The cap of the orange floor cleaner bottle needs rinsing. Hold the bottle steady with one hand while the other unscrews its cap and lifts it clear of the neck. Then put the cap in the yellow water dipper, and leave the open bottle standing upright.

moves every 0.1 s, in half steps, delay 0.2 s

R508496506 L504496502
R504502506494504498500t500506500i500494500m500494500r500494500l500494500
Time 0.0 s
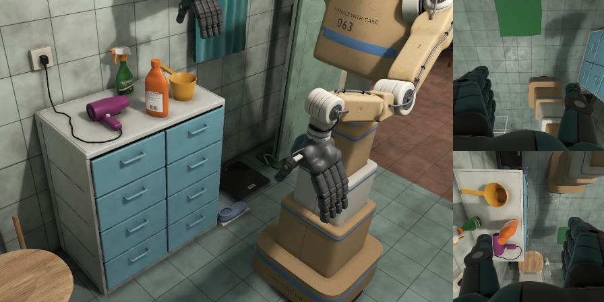C534 R479638677500600501571501430156t500404681i543593684m514593684r486593684l457593684e526577746 L568692495500600501429500571156t500597680i543407683m514407683r486407683l457407683e633640545

R500512506486510492500t500511500i500489500m500489500r500489500l500489500
R492526506474518483500t500511500i500489500m500489500r500489500l500489500
R484542502459528475500t500510499i500489500m500489500r500489500l500489500
R480554502449538471500t500509499i500489500m500489500r500489500l500489500
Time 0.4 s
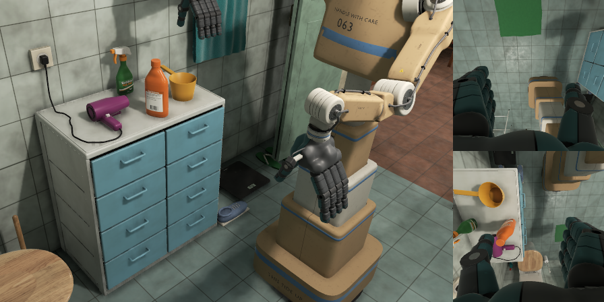C534 R477641676507599490566488425144t500413681i543583684m514583684r486583684l457583684e528575747 L569692495500600501429500571156t500597680i543407683m514407683r486407683l457407683e633640545

R480560504443542471500t500509499i500489499m500489499r500489499l500489499
R484558504439544475500t500510499i500491499m500491499r500491499l500491499
R488558504439546477500t500505500i500496500m500496500r500496500l500496500 L506498500
R492556506440550479500t500504500i500498500m500498500r500498500l500498500
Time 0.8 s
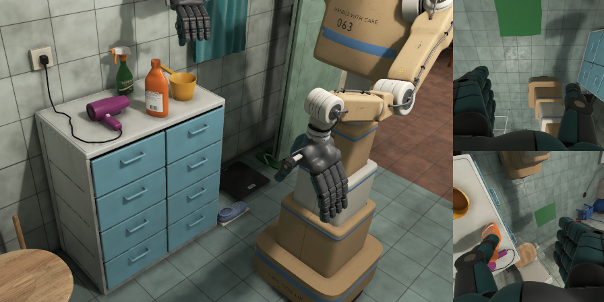C534 R472654675519583448535445424121t500423681i543570683m514570683r486570683l457570683e530583752 L568692495501600501429500571156t500597680i543407683m514407683r486407683l457407683e633640545

R498556506440550483500t500501500
R502554506442552483500t500504500i500497500m500497500r500497500l500497500 L504496500
R504552504442552485500t500502500i500499500m500499500r500499500l500499500
R506550502444552485500t500503500i500498500m500498500r500498500l500498500
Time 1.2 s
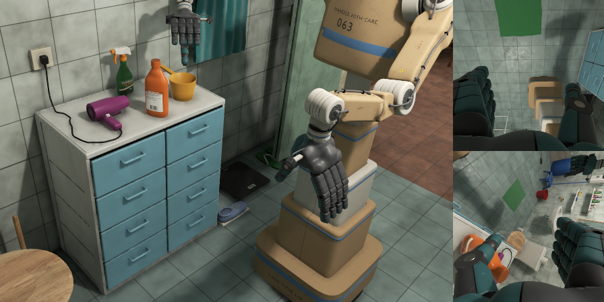C534 R469667675503549413500413451115t500427681i543568683m514568683r486568683l457568683e539601760 L569692495500600501429500571156t500597680i543407683m514407683r486407683l457407683e633640545

R508548502444554485500i500501500m500501500r500501500l500501500
R510546498444556485500t500501500
R512546498446554485500i500501500m500501500r500501500l500501500
R512544496446554483500
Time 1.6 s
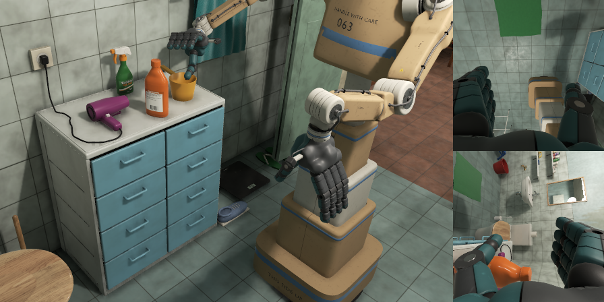C534 R468677675470511405477403496113t500429681i543568683m514568683r486568683l457568683e556627763 L569692495500600501429500571156t500597680i543407683m514407683r486407683l457407683e633640545

R510544494446554483500
R510544490446556481500
R510542490446556479500
R508540488448554479500
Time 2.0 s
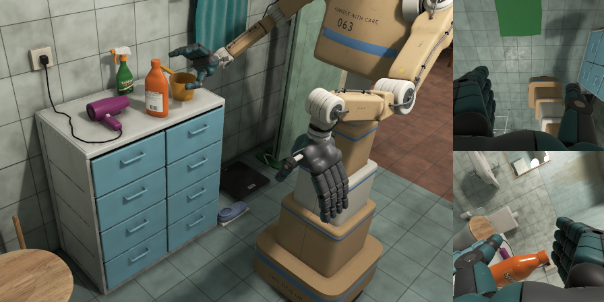C534 R468686675438484423472413540113t500429681i543568683m514568683r486568683l457568683e571647757 L569692494500600500429500571156t500597680i543407683m514407683r486407683l457407683e633640545

R506540486448554479500
R504538486446554479500
R504536484445554477500
R502536482447554475500
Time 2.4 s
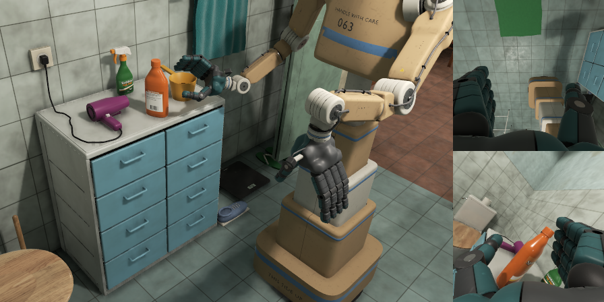C534 R469695674411474463484442580113t500429681i543568683m514568683r486568683l457568683e587667738 L569692494500600500429500571156t500597680i543407683m514407683r486407683l457407683e633640545

R500534482447554473500
R498530484449552473500
R498528486451550475500
R500522488461542479500
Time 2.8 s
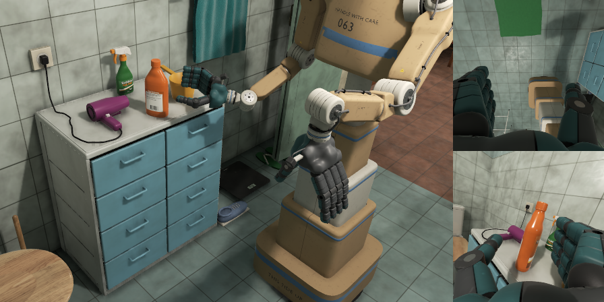C534 R468704671401487510512479597113t500429681i543568683m514568683r486568683l457568683e594677715 L569692494500600500429500571156t500597680i543407683m514407683r486407683l457407683e632640545

R500514492474528483500
R500504498486516490500
hold
hold
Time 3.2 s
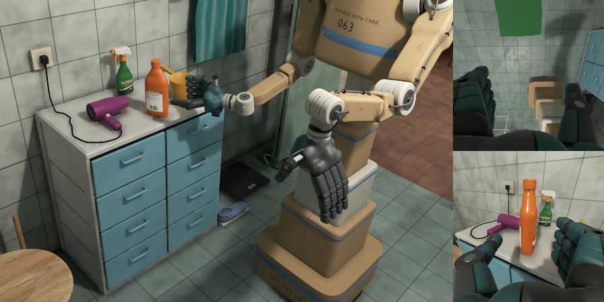C534 R468710669407508537537500593113t500429681i543568683m514568683r486568683l457568683e589680698 L569692494500600501429500571156t500597680i543407683m514407683r486407683l457407683e633640545

hold
hold
hold
hold
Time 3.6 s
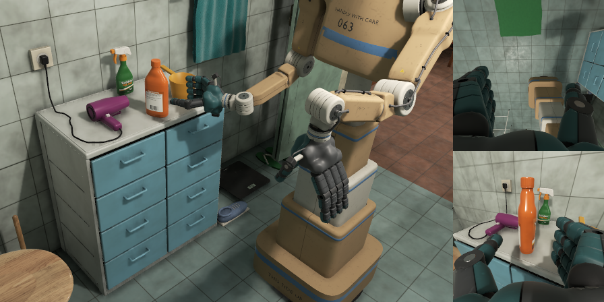C534 R468710669408508537537500593113t500429681i543568683m514568683r486568683l457568683e589680698 L569692494500600501429500571156t500597680i543407683m514407683r486407683l457407683e633640545

R502492502
hold
R502494502
hold
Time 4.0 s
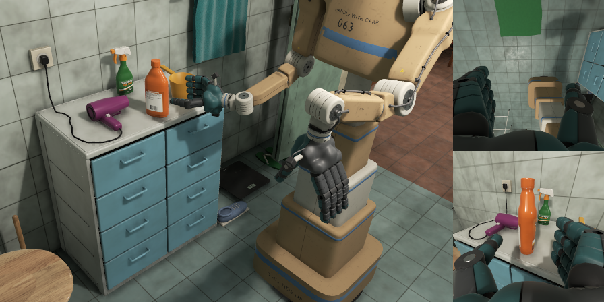C534 R468709669408508537537500593113t500429681i543568683m514568683r486568683l457568683e589680698 L569692494500600501429500571156t500597680i543407683m514407683r486407683l457407683e633640545

R502496502
Rt500501500i500498500m500498500r500498500l500498500
R492496504t500505500i500495500m500495500r500495500l500495500
R478496509i500495500m500495500r500495500l500495500
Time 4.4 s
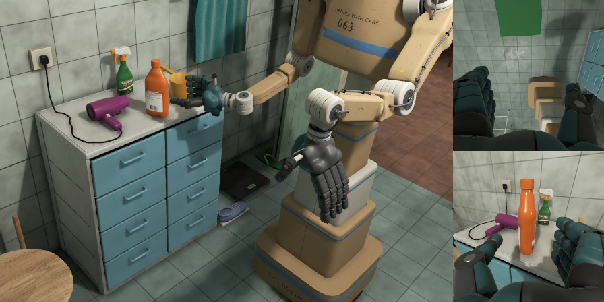C534 R468709670408508537537500593113t500429681i543568683m514568683r486568683l457568683e589680699 L569692494500600501429500571156t500597680i543407683m514407683r486407683l457407683e633640545

R456496517i500495500m500495500r500495500l500495500
R437498525t500505500i500495500m500495500r500495500l500495500
R427498530t500505500i500495500m500495500r500495500l500495500
R427500530498500498500t500505500i500495500m500495500r500495500l500495500
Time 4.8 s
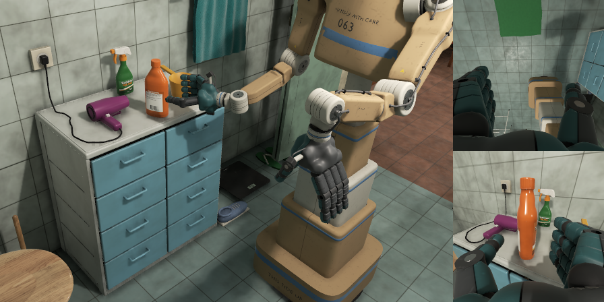C534 R458709673407508537537500593103t500433680i543562683m514562683r486562683l457562683e580679700 L569692494500600501429500571156t500597680i543407683m514407683r486407683l457407683e633640545

R435500528t500505500i500495500m500495500r500495500l500495500
R447500523t500505500i500495500m500495500r500495500l500495500
R466500515t500505500i500495500m500495500r500495500l500495500
R482498508t500505500i500495500m500495500r500495500l500495500
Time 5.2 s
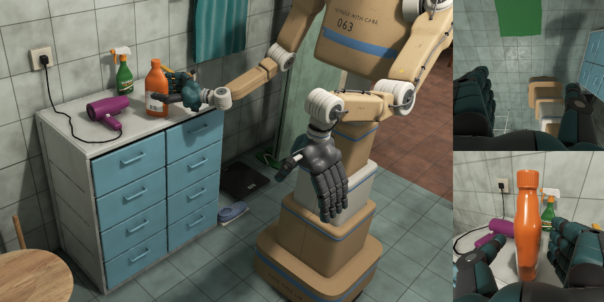C534 R443710678408509537537501593092t500438680i543556683m514556683r486556683l457556683e567675702 L568692495500600500429500571156t500597680i543407683m514407683r486407683l457407683e633640545

R494496504t500505500i500495500m500495500r500495500l500495500
Rt500505500i500495500m500495500r500495500l500495500
Rt500505500i500495500m500495500r500495500l500495500
Rt500505500i500495500m500495500r500495500l500495500
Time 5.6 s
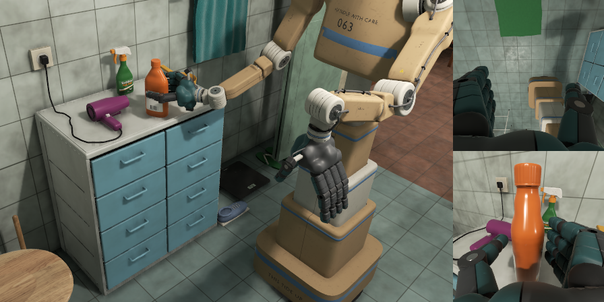C534 R440710679408509537537501593082t500443680i543550683m514550683r486550683l457550683e565675702 L569692494500600501429500571156t500597680i543407683m514407683r486407683l457407683e633640545

Rt500505500i500495500m500495500r500495500l500495500
Rt500505500i500495500m500495500r500495500l500495500
Rt500505500i500495500m500495500r500495500l500495500
Rt500505500i500495500m500495500r500495500l500495500
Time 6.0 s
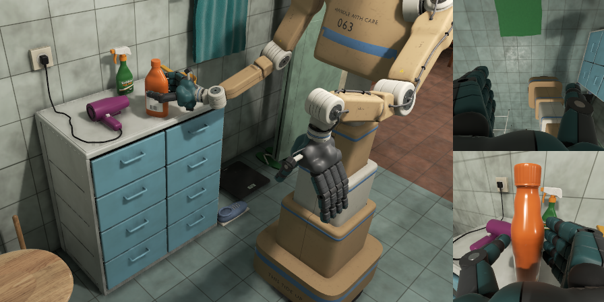C534 R440711679408509537537501593071t500447680i543545684m514545684r486545684l457545684e565675702 L569692494501600501429500571156t500597680i543407683m514407683r486407683l457407683e633640545

Rt500505500i500495500m500495500r500495500l500495500
Rt500505500i500495500m500495500r500495500l500495500
Rt500505500i500495500m500495500r500495500l500495500
Rt500505500i500495500m500495500r500495500l500495500
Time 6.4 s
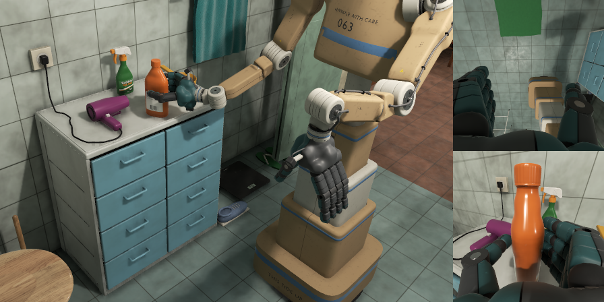C534 R440711679408509537537501593061t500452680i543539684m514539684r486539684l457539684e565675702 L568692494501600501429500571156t500597680i543407683m514407683r486407683l457407683e633640545

Rt500500499i500495500m500500499r500499500l500495500
Ri500495500m500501500l500500499
Ri500494500r500501500
hold
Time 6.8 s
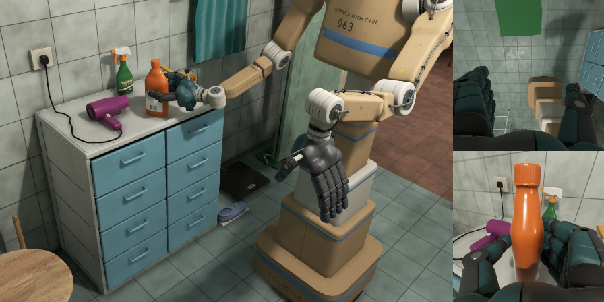C534 R440711680408509537537500593058t500452680i543537684m514537684r486537684l457537684e565675702 L568692495501600501429500571156t500597680i543407683m514407683r486407683l457407683e633640545

Rt500500501
hold
hold
hold
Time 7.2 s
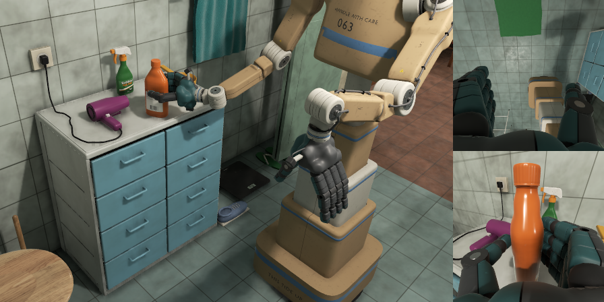C534 R440711680408509537537500593059t500451680i543536684m514536684r486536684l457536684e565675702 L568692494501600501429500571156t500597680i543407683m514407683r486407683l457407683e633640545

Rt500506499i500497499m500497499r500497499l500497499
Rt500514498i500494499m500494499r500494499l500494499
Rt500521495i500491498m500491498r500491498l500491498
hold
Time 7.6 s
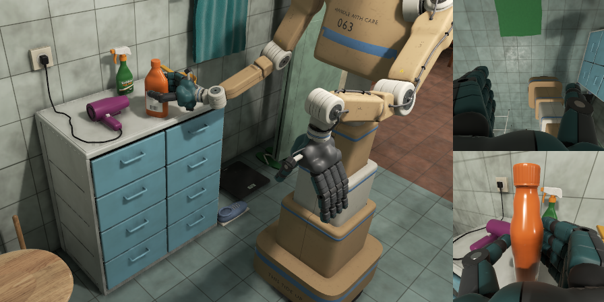C534 R440711679408509537537501593057t500453680i543535683m514535683r486535683l457535683e565675702 L568692494501600501429500571156t500597680i543407683m514407683r486407683l457407683e633640545

Rt500520496i500491498m500490498r500490498l500490498
Ri500490498
hold
hold
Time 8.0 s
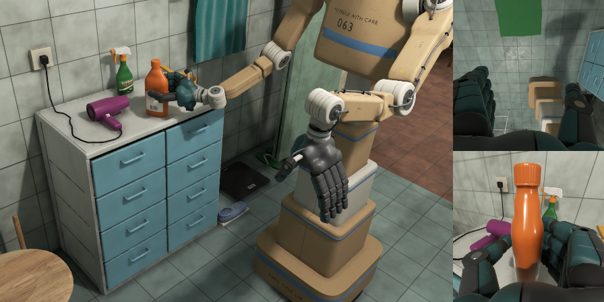C534 R440711679408509537537500593054t500455680i543535683m514535683r486535683l457535683e565675702 L568692494501600501429500571156t500597680i543407683m514407683r486407683l457407683e633640545

hold
R506494500
hold
hold
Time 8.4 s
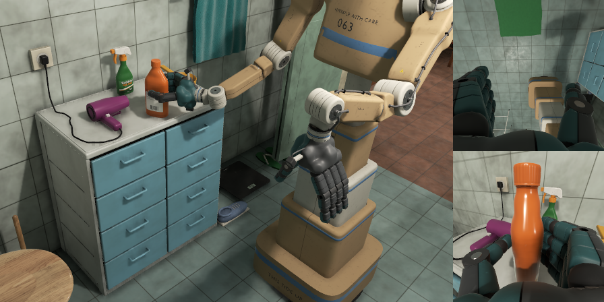C534 R440711679408509537537500593054t500455680i543534683m514534683r486534683l457534683e565675702 L568692494501600501429500571156t500597680i543407683m514407683r486407683l457407683e633640545

R506488500 L498494504498512500500t500498500i500502500m500502500r500502500l500502500
R506482500 L492490508498526500500t500492500i500507500m500507500r500507500l500507500
R506470492500498502500 L482484514496548500500t500488500i500512500m500512500r500512500l500512500
R505458478500494502500 L476480519494566498500t500489500i500512500m500512500r500512500l500512500
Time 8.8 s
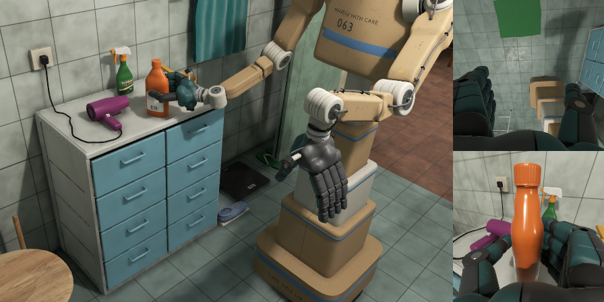C534 R441710680408510537537500593054t500455680i543534683m514534683r486534683l457534683e566675703 L567692495501600500436501577156t500594681i543409684m514409684r486409684l457409684e632640546

R513460456500488502500 L472478521494576496500t500490499i500511500m500511500r500511500l500511500
R523468435500482502500 L469476523494582496500t500490499i500511500m500511500r500511500l500511500
R532480409500476504500 L469476523494582496500t500490500i500511500m500511500r500511500l500511500
R536492393500472504500 L469476523494582496500t500489500i500511500m500511500r500511500l500511500
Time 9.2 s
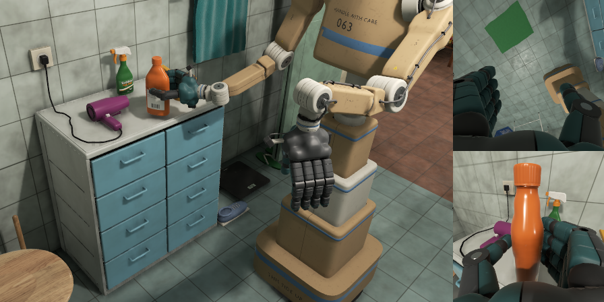C534 R443705671405509529530500596054t500455680i543534683m514534683r486534683l457534683e570676703 L560688499501600495486505599131t500581681i543424684m514424684r486424684l457424684e627639549

R539504385500468506500 L467476523494584494500t500489500i500511500m500511500r500511500l500511500
R539506385500466508500 L467476523494584494500t500489500i500511500m500511500r500511500l500511500
R539510387500466506500 L467474525492582496500t500489500i500511500m500511500r500511500l500511500
R539510387500466506500 L469476525492582496500t500489500i500511500m500511500r500511500l500511500
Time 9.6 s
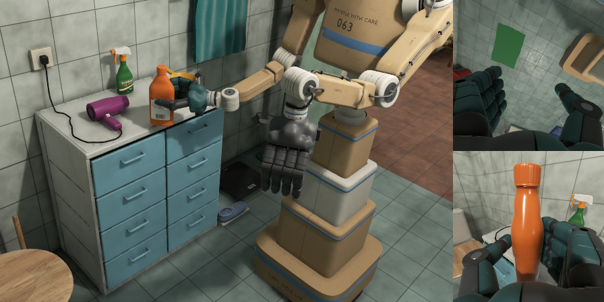C534 R451706647400505508508500600054t500455680i543534683m514534683r486534683l457534683e578679696 L552683503500599490548509588106t500570681i543438684m514438684r486438684l457438684e621637553

R543510383500464508500 L469476525492584494500t500489500i500511500m500511500r500511500l500511500
R543510385500464508500 L469476525492584494500t500489500i500505500m500505500r500505500l500505500
R543508385500464508500 L469476523492584494500t500490500i500504500m500504500r500504500l500504500
R543506387502462508500 L469476523492584494500t500496500
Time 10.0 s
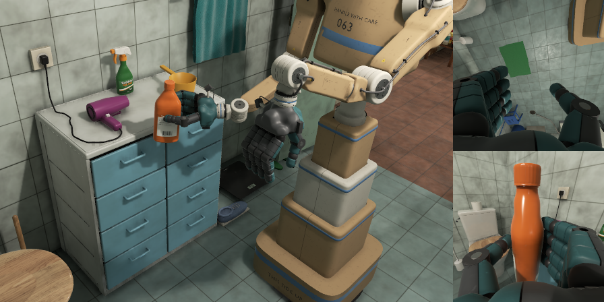C534 R460710622401500483483498599054t500455680i543534683m514534683r486534683l457534683e583680687 L544678508496599485590510542083t500558681i543449684m514449684r486449684l457449684e617636557

R543504387502462506500 L471476525492582494500t500499500
R543500389502462506500 L471476525492582496500t500498500
R545498387502462508500 L471474525492584496500t500491499i500504499m500504499r500504499l500504499
R545494389504462508500 L473474525490584494500t500498500i500501500m500501500r500501500l500501500
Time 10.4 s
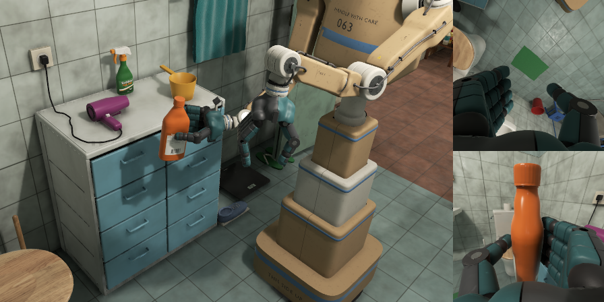C534 R469712597410496457457494590054t500455680i543534683m514534683r486534683l457534683e583679680 L536674513490598484598507480077t500554681i543451684m514451684r486451684l457451684e614635560

R547492387504462508500 L471476527490582494500t500497500i500502500m500502500r500502500l500502500
R549488387506460508500 L471476527490582496500t500501500i500499500m500499500r500499500l500499500
R549484391506460508500 L473476527488582496500
R549480391506460508500 L475476527488584496500
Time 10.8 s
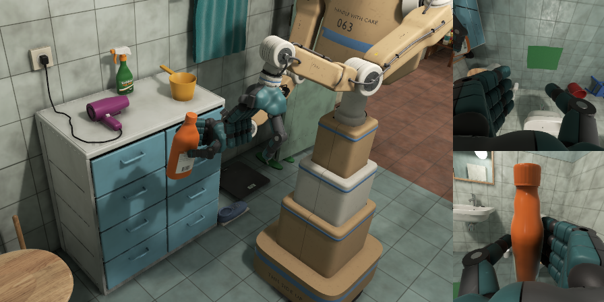C534 R480713573425493434435487575054t500455680i543534683m514534683r486534683l457534683e579677672 L528669518484598485568500426072t500551681i543453684m514453684r486453684l457453684e611632562

R551480389506458506500 L475476529488584496500
R549478391506458506500 L475474527488582496500
R546476403506462504500 L475474527488584496500
R540476419506468502500 L475476527488582496500
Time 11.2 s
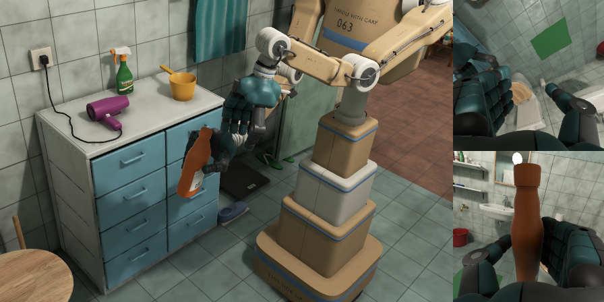C534 R489712552445494417419480555054t500455680i543534683m514534683r486534683l457534683e574674664 L522665523479597488519491402073t500551681i543452684m514452684r486452684l457452684e609630563

R533478441506476500500 L477474529486584498500
R523480463502484500500 L479474531486582498500
R514482484500490500500 L481476528488578498500
L481478526488572498500
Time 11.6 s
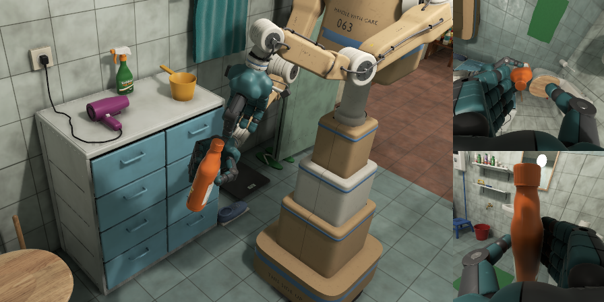C534 R497711535463499407410476536054t500454680i543534683m514534683r486534683l457534683e567668654 L515660529475597493451481415073t500551680i543452684m514452684r486452684l457452684e605624564

L486482520490556500500
L494488514494534500500
L502492508498516500500
hold
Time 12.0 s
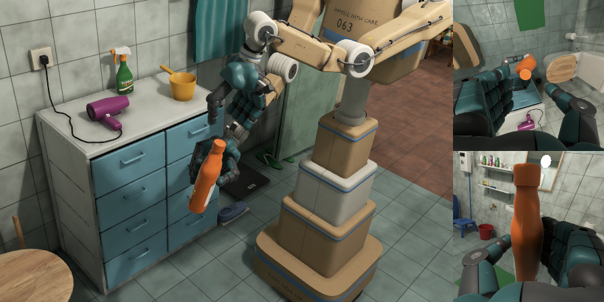C534 R497710535465499406409476534054t500454680i543534683m514534683r486534683l457534683e566668654 L511657533475597497420477444073t500551680i543452684m514452684r486452684l457452684e602619565

L508496502500500502500
hold
hold
L506506502t500497500i500503500m500503500r500503500l500503500
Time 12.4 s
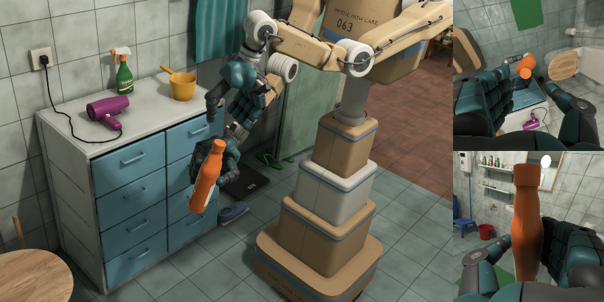C534 R497710534465498406409476534054t500454680i543534683m514534683r486534683l457534683e566668654 L511657534474597497419477446073t500551680i543452684m514452684r486452684l457452684e602619565

L506518502t500495500i500505500m500505500r500505500l500505500
L506536500i500505500m500505500r500505500l500505500
L504548498t500495500i500505500m500505500r500505500l500505500
L504556496t500495500i500505500m500505500r500505500l500505500
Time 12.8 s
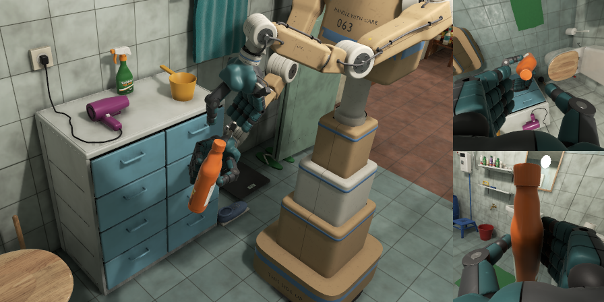C534 R497710535465498406409476534054t500454680i543534683m514534683r486534683l457534683e566668654 L511660534474597497419477445068t500549681i543455684m514455684r486455684l457455684e603620565

L502556498t500495500i500505500m500505500r500505500l500505500
L500550500t500495500i500505500m500505500r500505500l500505500
L498538502t500495500i500505500m500505500r500505500l500505500
L500522502t500495500i500505500m500505500r500505500l500505500
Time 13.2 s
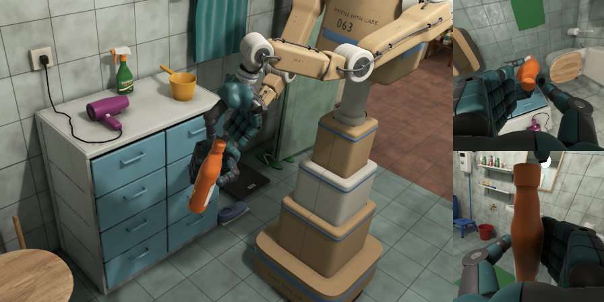C534 R497710534465498406409476534054t500454680i543534683m514534683r486534683l457534683e566668654 L510673533474597498419477445058t500544681i543460684m514460684r486460684l457460684e604623566

L502510502t500494500i500505500m500505500r500505500l500505500
Lt500494500i500505500m500505500r500505500l500505500
Lt500494500i500505500m500505500r500505500l500505500
Lt500494500i500505500m500505500r500505500l500505500
